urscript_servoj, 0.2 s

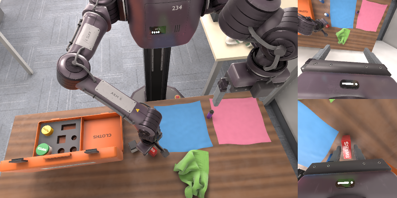R joints 90 23 -115 85 -65 1 111, 503 -115 46, 0 0 -100, 65 -76 0, 41. L joints 149 -2 -146 64 -85 74 126, 537 117 493, 0 0 -100, 0 100 0, 110. Torso joints 764. Base. Camera 770 -135 939, -50 5 -86, 12 99 -2
servoj([1.5621, 0.4099, -2.0088, 1.4765, -1.1309, 0.0244, 1.9325]) # right
rq_move(159) # right
servoj([2.5933, -0.0367, -2.5470, 1.1091, -1.4749, 1.2968, 2.2066]) # left
rq_move(0) # left
set_torso([0.764])
set_base([0.000, 0.000, 0.0000])

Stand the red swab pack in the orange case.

servoj([1.5523, 0.4072, -2.0119, 1.4682, -1.1215, 0.0191, 1.9275]) # right
set_base([0.000, 0.000, 0.0002])
